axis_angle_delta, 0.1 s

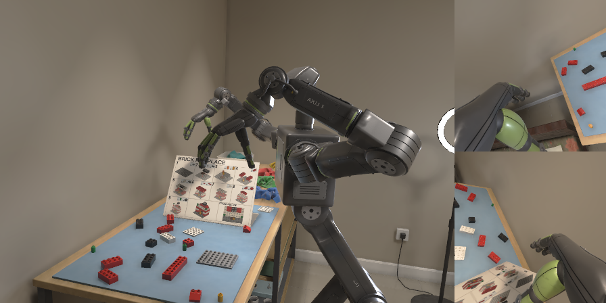R 424 -349 1184, 2 -1 -100, 94 34 2, 96, tips 15 -12 123, 21 106 124, 4 106 125, -13 107 122, -28 104 102. L 275 402 1229, 0 0 -100, -100 0 0, 96, tips 15 12 123, 21 -106 124, 4 -106 125, -13 -107 122, -28 -104 102. Base. Camera 253 1259 1410, 3 -98 -18, -100 -3 3

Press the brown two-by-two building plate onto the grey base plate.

right position: -0.3 0.0 -0.1; rotation: 0.10 0.94 -0.33 1.5; thumb: 0.0 0.0 0.0; ring: 0.0 0.0 0.0
left position: 0.0 0.0 0.0; rotation: -0.92 0.39 -0.08 0.1
base: 0.0 0.0 0.0
